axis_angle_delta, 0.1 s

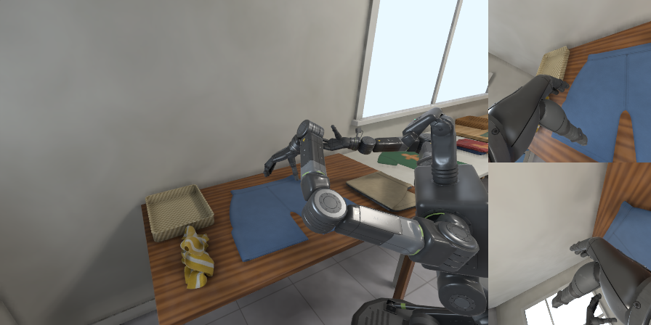R 547 -326 299, 59 50 63, 77 -11 -63, 96, tips 15 -12 123, 21 106 124, 4 106 125, -13 107 122, -28 104 102. L 600 77 236, 0 0 -100, -100 0 0, 96, tips 15 12 123, 21 -106 124, 4 -106 125, -13 -107 122, -28 -104 102. Base. Camera 265 907 701, 48 -77 -41, -86 -51 -5

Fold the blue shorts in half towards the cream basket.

right position: 3.3 -4.0 -2.3; rotation: 0.94 0.28 -0.18 36.9; thumb: 0.0 0.0 0.0
left position: 0.0 0.0 0.0; rotation: 0.98 0.21 -0.03 0.1
base: 0.0 0.0 0.0
